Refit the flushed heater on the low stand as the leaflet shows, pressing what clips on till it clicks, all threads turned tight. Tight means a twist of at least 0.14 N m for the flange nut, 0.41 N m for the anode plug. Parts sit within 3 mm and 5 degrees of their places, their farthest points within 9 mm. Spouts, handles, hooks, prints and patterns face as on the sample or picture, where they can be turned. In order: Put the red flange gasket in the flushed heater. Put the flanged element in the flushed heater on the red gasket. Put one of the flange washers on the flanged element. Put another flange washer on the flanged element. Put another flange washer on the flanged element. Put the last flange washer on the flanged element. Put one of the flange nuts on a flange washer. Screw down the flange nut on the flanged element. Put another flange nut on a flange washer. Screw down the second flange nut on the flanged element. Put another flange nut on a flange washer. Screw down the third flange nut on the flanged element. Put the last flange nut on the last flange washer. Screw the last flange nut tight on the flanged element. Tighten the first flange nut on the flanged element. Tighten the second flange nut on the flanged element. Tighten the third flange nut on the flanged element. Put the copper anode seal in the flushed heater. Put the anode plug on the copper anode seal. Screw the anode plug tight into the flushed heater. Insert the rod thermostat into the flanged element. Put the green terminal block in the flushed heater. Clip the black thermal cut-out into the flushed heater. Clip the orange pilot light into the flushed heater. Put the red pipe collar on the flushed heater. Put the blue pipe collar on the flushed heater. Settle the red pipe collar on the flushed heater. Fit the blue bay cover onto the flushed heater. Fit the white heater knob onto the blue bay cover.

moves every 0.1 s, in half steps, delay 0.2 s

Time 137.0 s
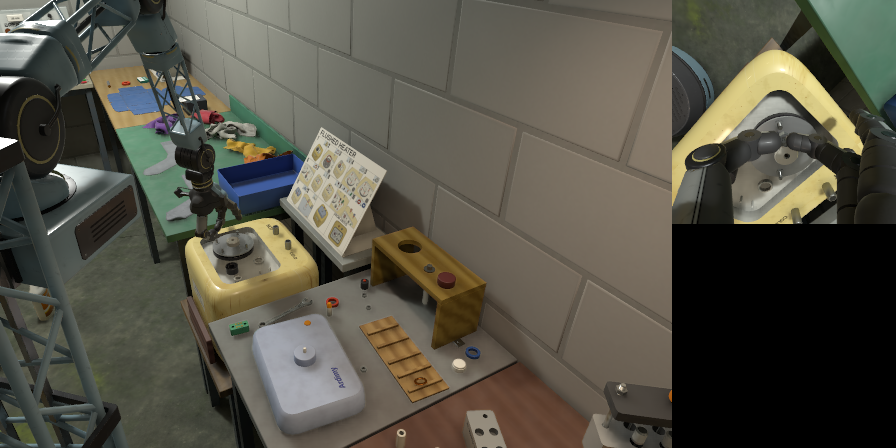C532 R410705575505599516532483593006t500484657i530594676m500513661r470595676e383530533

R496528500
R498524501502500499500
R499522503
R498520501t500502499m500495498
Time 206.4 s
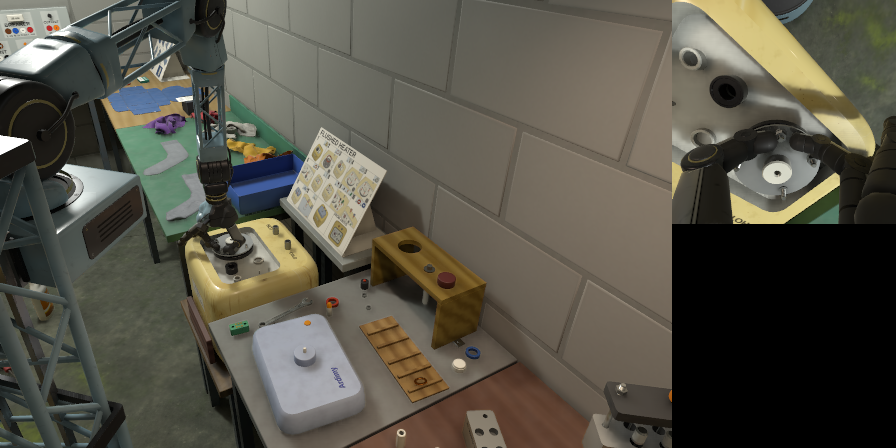C532 R416714561497600501407496536014t500480658i530625657m500517660r470621660e412536529

R523508542
R515508540
hold
R499506503
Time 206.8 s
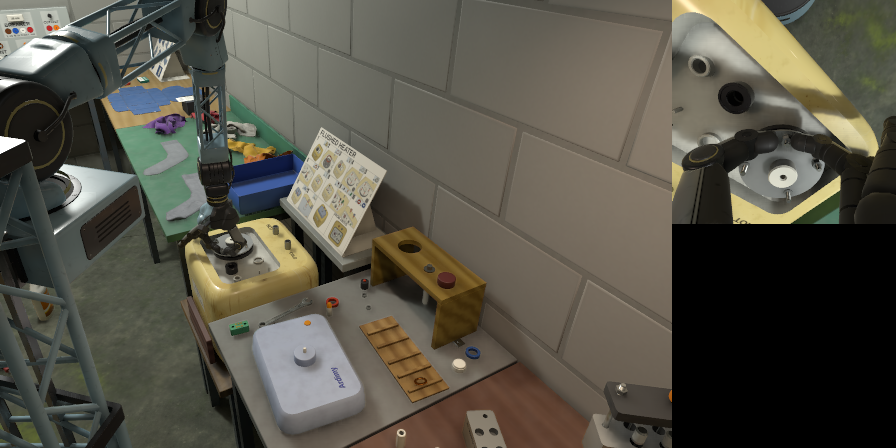C532 R418714562497600502407496536014t500481658i530625657m500519661r470621660e415536528

hold
hold
hold
R486506508
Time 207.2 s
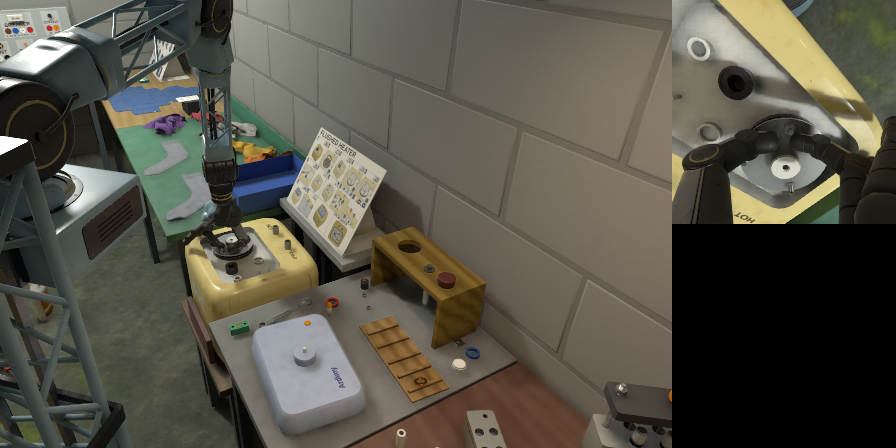C532 R420714564497600501407496536012t500482658i530625657m500517660r470621660e417537528

R475506509
R469506485
R476506456
R488506449
